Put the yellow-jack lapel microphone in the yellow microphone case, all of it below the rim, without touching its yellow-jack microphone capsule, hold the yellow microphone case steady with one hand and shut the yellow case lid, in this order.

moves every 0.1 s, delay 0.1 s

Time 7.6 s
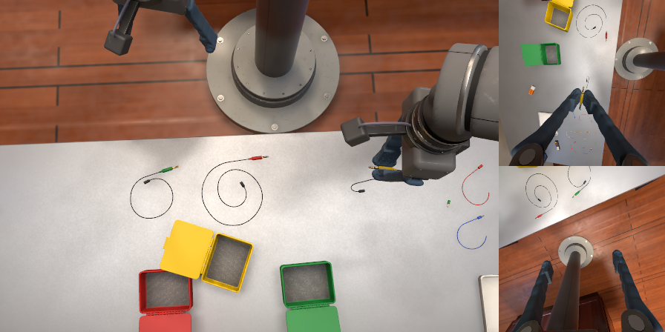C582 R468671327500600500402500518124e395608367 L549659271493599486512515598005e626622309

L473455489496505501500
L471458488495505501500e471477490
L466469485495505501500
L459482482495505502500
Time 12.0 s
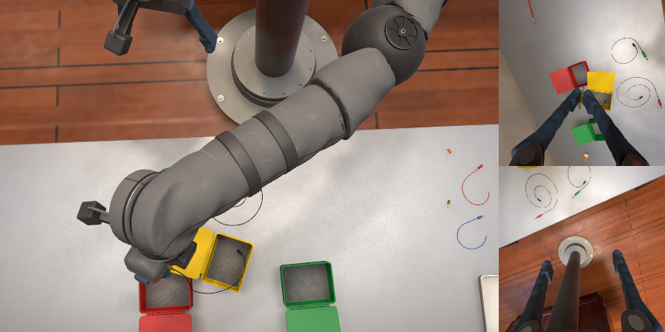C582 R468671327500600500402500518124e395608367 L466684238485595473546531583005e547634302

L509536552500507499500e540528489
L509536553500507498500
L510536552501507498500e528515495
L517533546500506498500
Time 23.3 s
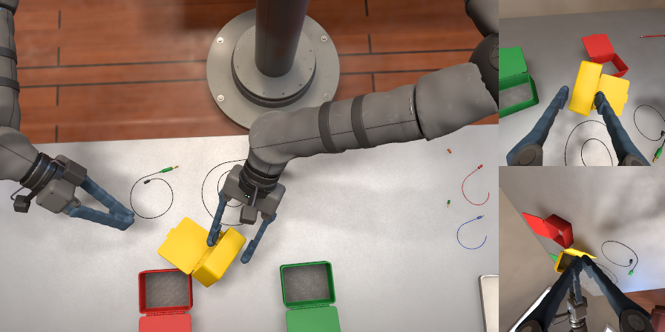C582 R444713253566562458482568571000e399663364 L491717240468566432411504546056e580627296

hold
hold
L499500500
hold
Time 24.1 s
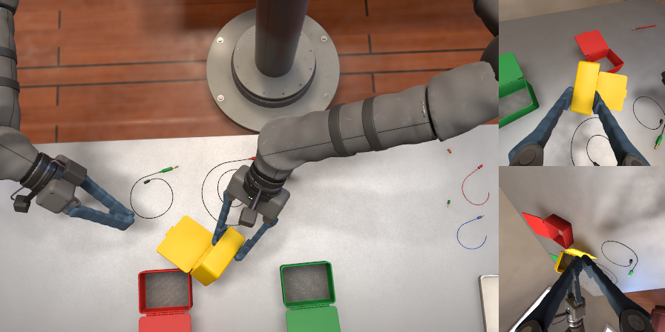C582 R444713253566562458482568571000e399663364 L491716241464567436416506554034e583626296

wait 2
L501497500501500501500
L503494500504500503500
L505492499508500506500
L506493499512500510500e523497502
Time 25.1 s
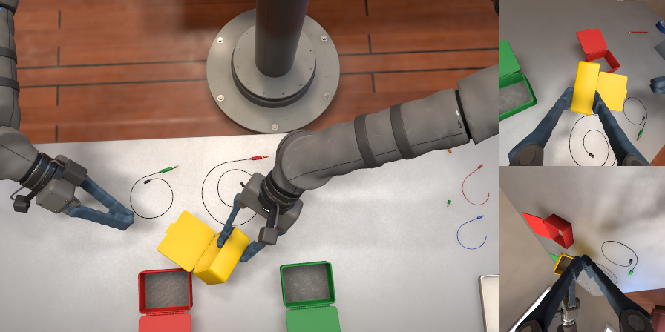C582 R444713253566562458482568571000e399663364 L493714241452572450417481553033e593625297

L505504499516500514500e516506502
L505504499515500513500e514509502
L505504497515500513500e516519502
L504505496515500514500
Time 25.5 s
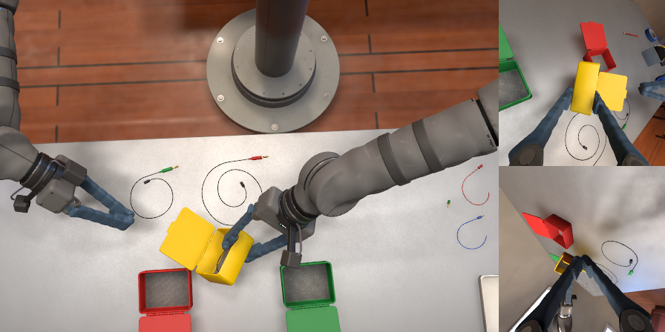C582 R444713253566562458482568571000e399663364 L495716240441572464422459547033e599628298

L504507497516500514500
L505508498516501515500
L504507499516501515500
L504508499516501515500
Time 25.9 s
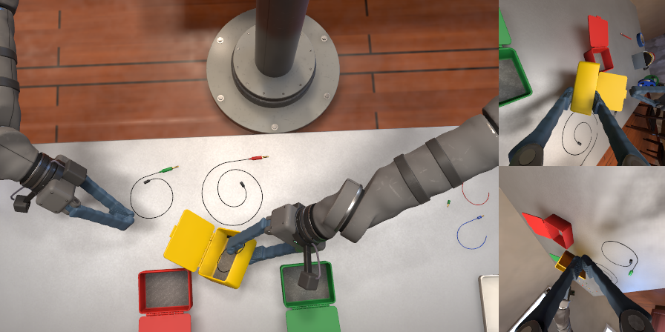C582 R444713253566562458482568571000e399663364 L496718239429567478430439537034e605645300

L503508499516500515500
L502510499516500514500
L500510500514500514500
L500510500512500512500
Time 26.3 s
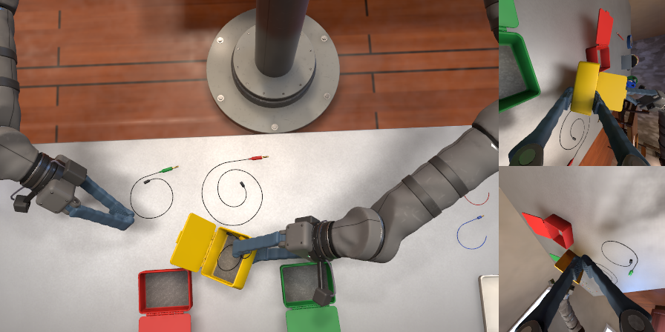C582 R444713253566562458482568571000e399663364 L497721239419557490442422523034e605659303

L500508500509500509500
hold
hold
hold
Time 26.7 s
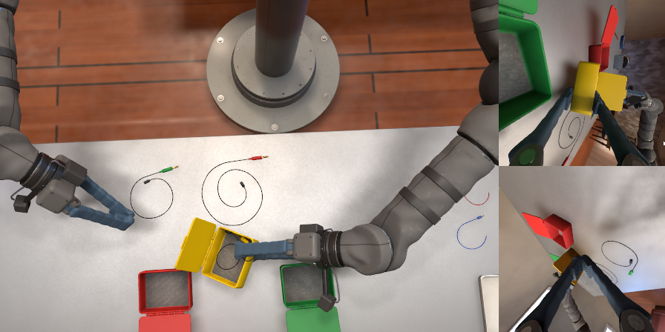C582 R444714253566562458482568571000e399663364 L497723239413550496450415515034e602665304

hold
hold
L500502500
L500503500500500500511
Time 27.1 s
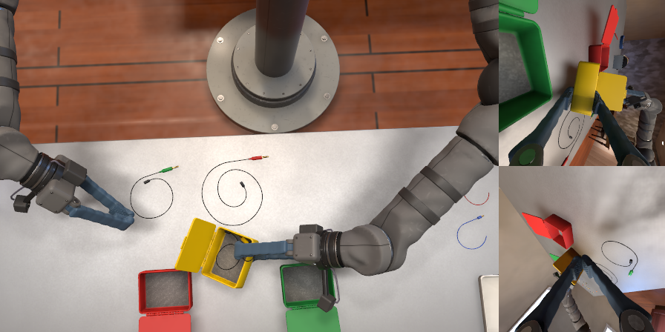C582 R444713253566562458482568571000e399663364 L497724239413550496450415515034e602664304

L500504500
hold
hold
hold
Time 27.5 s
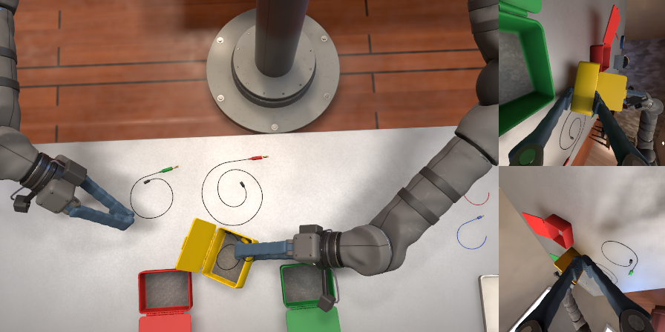C582 R444713253566562458482568571000e399663364 L497725239413550496450415515041e602665304

hold
L500499500500500500508
L501498501
L503498501
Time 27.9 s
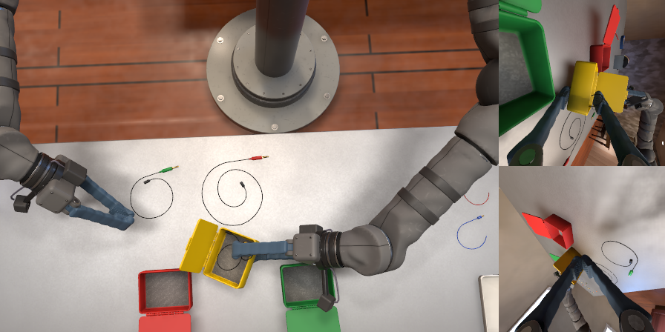C582 R444713253566562458482568571000e399663364 L497724239413550496450415515052e602665304

L505498501
L508497501
L510498501
L511499501
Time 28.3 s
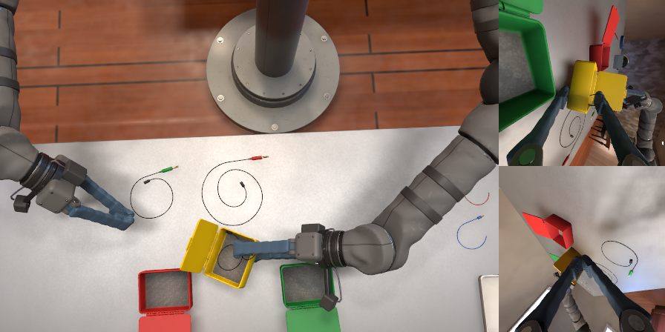C582 R444713253566562458482568571000e399663364 L499724239414550496450415515053e605664305

L510500502
L511500502
L511500502
L511499501
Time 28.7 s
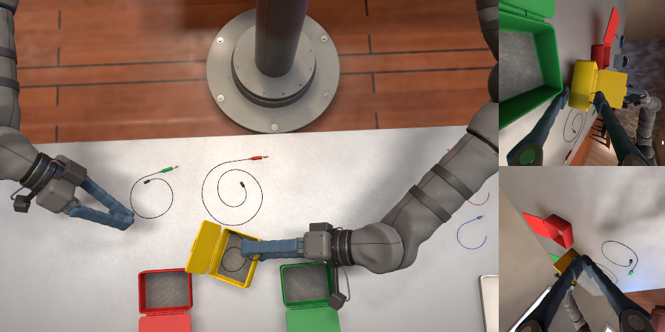C582 R444713253566562458482568571000e399663364 L503723240413550496450415515053e608664305

L512498502
L514495502
L511496502
L506497501
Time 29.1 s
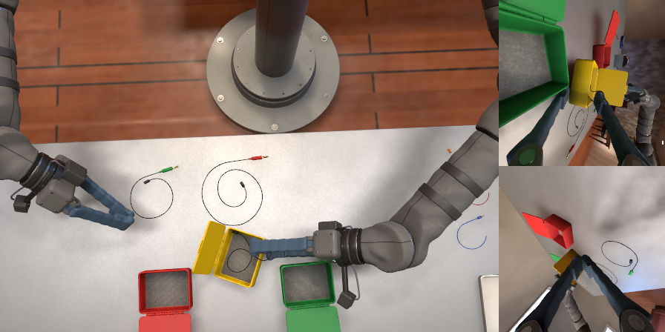C582 R444713253566562458482568571000e399663364 L507723240414550496450415515053e611664306

hold
hold
hold
hold
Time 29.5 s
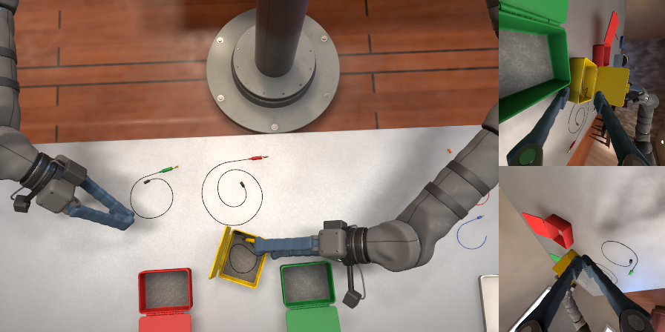C582 R444713253566562458482568571000e399663364 L508722240413550496450415515053e612663307

hold
hold
hold
hold
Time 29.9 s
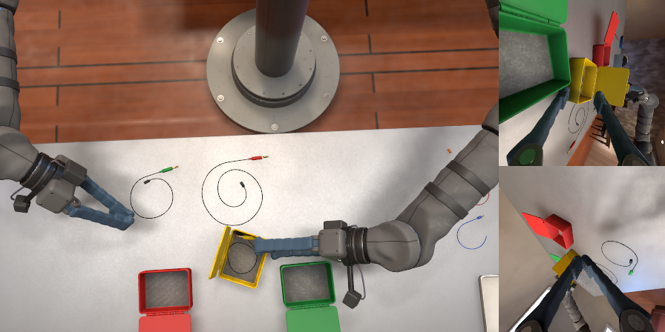C582 R444713253566562458482568571000e399663364 L508722240413550496450415515053e612663307

hold
hold
hold
hold
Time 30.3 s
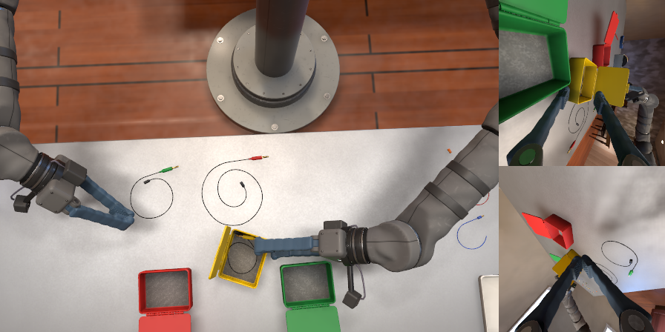C582 R444713253566562458482568571000e399663364 L508722240413550496450415515053e612663307

hold
hold
L506490504496499495505
L510482509492499490511
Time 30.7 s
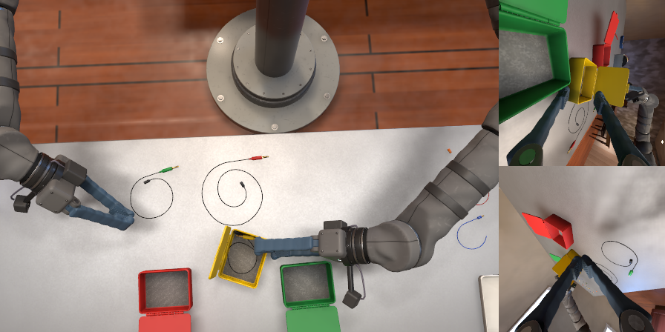C582 R444713253566562458482568571000e399663364 L508722240413550496450415515053e612663307

L511477510487499486500
L507482510486499484519
L501486508486499483500
R502500499 L497489509486499483507
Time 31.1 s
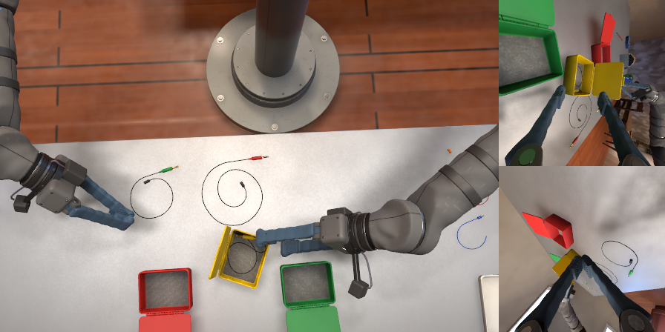C582 R444713253566562458482568571000e399663364 L511716244423562486437427526072e620648306

R512501495 L495491508486499483500e488443490
R524501489 L495493508486499483507e480441489
R534502486 L495494507486499482500e476449491
R536502484 L495496507486498482506e477465493
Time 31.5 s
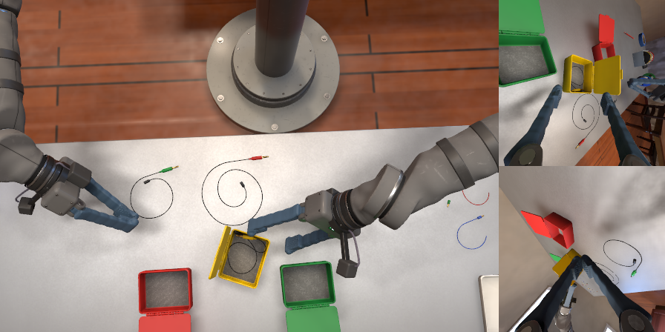C582 R447714251566562458482568571000e400664362 L510713246435572475425444535085e617633304

R537502484 L494498506485498482500
R537502484 L493499506485498483506
R537502485 L492500506485498483500
R536502485 L492501507485498483505
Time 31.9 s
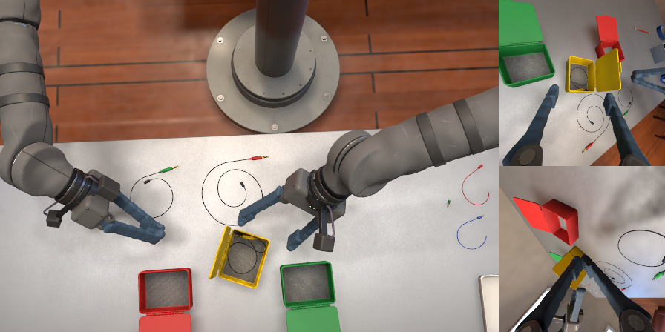C582 R460714246566562458482568571000e407665356 L508712249451578461415468542097e609623301

R536502485 L492502507484498483500
R534502485 L492502507485498484500e458487492
R524501490 L494502505490499489500
R512500495 L496501502495499494500
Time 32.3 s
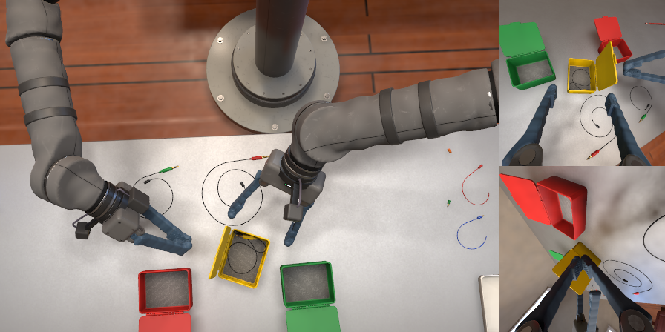C582 R472715241566562458482568571000e415665350 L505713251468578446410493544102e598620299

L500500500
R501500500
hold
L500503500
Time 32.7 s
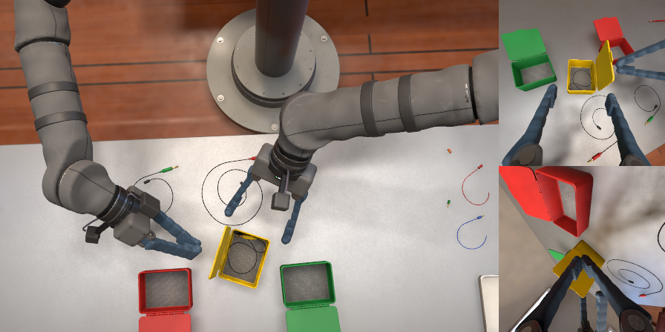C582 R476715239566562458482568571000e417665349 L505713252472577442410500543102e593618298

L498514497
L497528493500501500500
L495537490
L495538488e487528495
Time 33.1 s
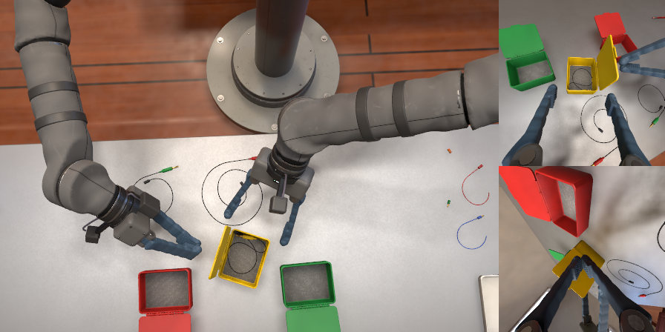C582 R475715239566562458482568571000e417665349 L504720250472577442410500544102e591624297

L494531488
L494522487
L495514490
L497507492
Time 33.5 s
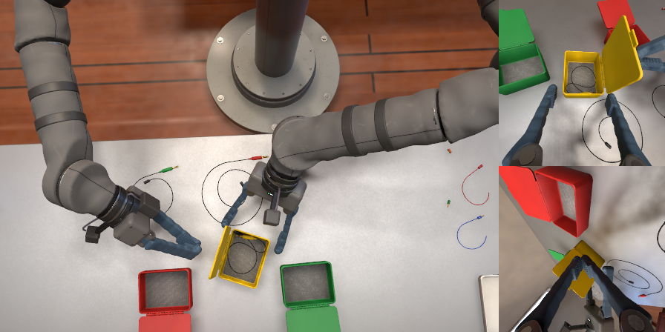C582 R475715239566562458482568571000e417665349 L502729246472577442410500544102e588630296

L498503496
hold
hold
L500500500500500500469
hold
